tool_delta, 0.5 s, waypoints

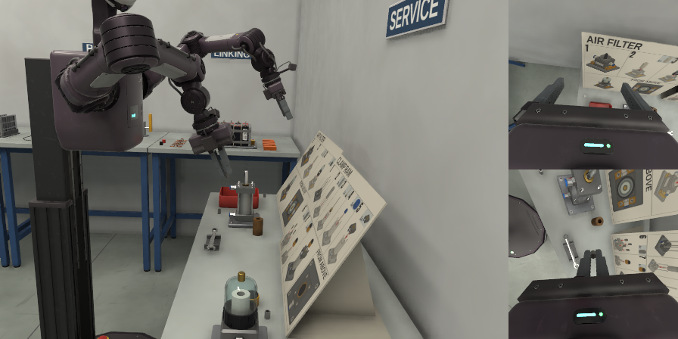R -69 261 1073, 38 92 9, 92 -37 -14, 9. L 124 138 1470, 45 89 2, 4 0 -100, 110. Base. Camera 462, 1 23 97, 100 -4 0

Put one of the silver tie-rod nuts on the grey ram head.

R581502502522504436491 L500500501 B500500500
